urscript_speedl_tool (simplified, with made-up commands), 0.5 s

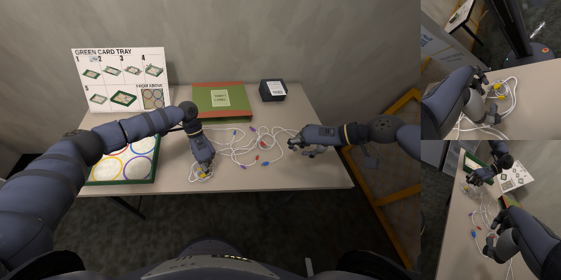R 298 506 311, -16 98 6, -90 -17 39, 8, tips 17 30 106, 18 64 108, 6 43 74, -10 40 66, -21 39 60. L -40 616 322, 0 100 0, -50 -1 87, 30, tips 16 -16 107, 16 -78 108, 7 -43 74, -10 -40 66, -22 -39 60. Base. Head 0 54. Camera 1464, 0 81 58, 100 0 0

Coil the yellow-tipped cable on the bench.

right: speedl(in_tool([-0.001, 0.001, -0.001, -0.01, -0.01, 0.00]), a=5)
right: rq_move(234)
right: set_thumb([0.000, 0.000, 0.000])
right: set_index([0.000, 0.000, 0.000])
right: set_middle([0.000, 0.000, 0.000])
right: set_ring([0.000, 0.000, 0.000])
right: set_little([0.000, 0.000, 0.000])
left: speedl(in_tool([0.015, 0.006, -0.002, -0.02, 0.00, -0.61]), a=5)
left: rq_move(176)
left: set_thumb([0.000, 0.000, 0.000])
left: set_index([0.000, 0.000, 0.000])
left: set_middle([0.000, 0.000, 0.000])
left: set_ring([0.000, 0.000, 0.000])
left: set_little([0.000, 0.000, 0.000])
set_base([0.000, 0.000, 0.000])
set_head([0.00, 0.00])
